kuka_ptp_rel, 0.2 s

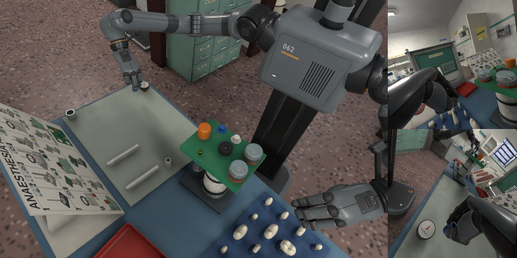R joints -15 63 33 100 104 -99 -69, 384 -508 74, 1 3 -100, 35 94 3, 10, tips 16 32 124, 24 57 126, 6 60 125, -13 40 59. L joints 11 43 7 135 66 -68 22, 529 177 236, 23 -53 -82, -84 32 -44, 0, tips 15 -38 123, 24 -49 124, 6 -50 124, -13 -51 121. Torso joints 611. Base. Camera 849 101 723, -53 -35 -77, -62 78 7

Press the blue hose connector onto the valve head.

R: PTP_REL {A1 -0.04, A2 0.05, A3 0.22, A4 0.17, A5 0.11, A6 -0.12, A7 0.21}
R: GRIP(0.0)
R: SET_ring({ring_x 0.0, ring_y 1.0, ring_z -1.4})
L: PTP_REL {A1 -0.05, A2 0.00, A3 0.07, A4 0.02, A5 0.05, A6 0.00, A7 -0.03}
